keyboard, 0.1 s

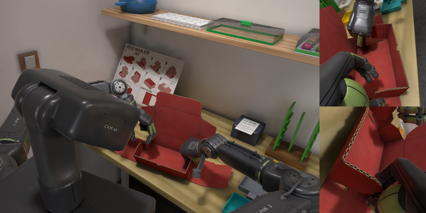R 168 685 772, 28 87 40, -82 0 57, 0, tips 12 38 123, 22 48 124, 2 51 123, -10 43 56, -22 42 51. L -39 618 805, -3 99 -17, -99 -1 13, 37, tips 15 -21 124, 24 -73 125, 6 -73 125, -10 -40 66, -21 -39 60. Base. Camera 715, 3 50 87, 100 -6 0

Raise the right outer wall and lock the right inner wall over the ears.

-
